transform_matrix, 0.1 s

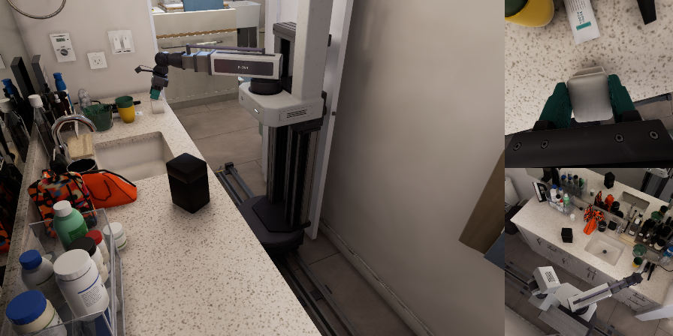R 515 -308 96, 38 -6 -92, -15 -99 0, 49. Base. Camera 737 1310 698, -36 -75 -56, -90 43 0
matrix: 0.911 -0.150 0.385 0.515 -0.137 -0.989 -0.062 -0.308 0.390 0.003 -0.921 0.096; gripper: 0.049
base: 0.000 0.000 0.000

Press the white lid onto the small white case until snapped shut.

matrix: 0.913 -0.150 0.379 0.516 -0.138 -0.989 -0.060 -0.309 0.383 0.002 -0.924 0.096; gripper: 0.038
